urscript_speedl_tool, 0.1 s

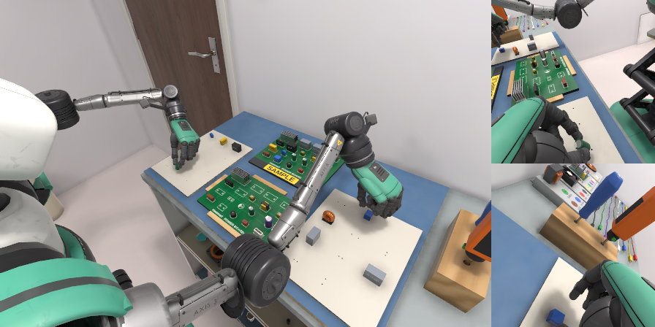R 258 485 375, -1 100 -1, 71 1 -70, 21, tips 15 21 124, 15 71 125, 7 44 74, -10 40 66, -21 39 59. L -266 493 613, -30 90 -32, -73 0 68, 2, tips 21 -34 125, 21 -60 126, 6 -44 74, -10 -40 66, -21 -39 59. Base. Camera 551, -6 64 76, 100 10 0

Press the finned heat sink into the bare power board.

speedl(in_tool([0.000, 0.000, 0.000, 0.00, 0.00, 0.00]), a=5) # right
rq_move(198) # right
set_thumb([0.000, 0.000, 0.000]) # right
set_index([0.000, 0.000, 0.000]) # right
set_middle([0.000, 0.000, 0.000]) # right
set_ring([0.000, 0.000, 0.000]) # right
set_little([0.000, 0.000, 0.000]) # right
speedl(in_tool([0.005, 0.000, -0.003, 0.00, 0.00, 0.00]), a=5) # left
rq_move(255) # left
set_thumb([0.005, -0.013, -0.007]) # left
set_index([0.000, 0.011, -0.004]) # left
set_middle([0.000, 0.000, 0.000]) # left
set_ring([0.000, 0.000, 0.000]) # left
set_little([0.000, 0.000, 0.000]) # left
set_base([0.000, 0.000, 0.00])
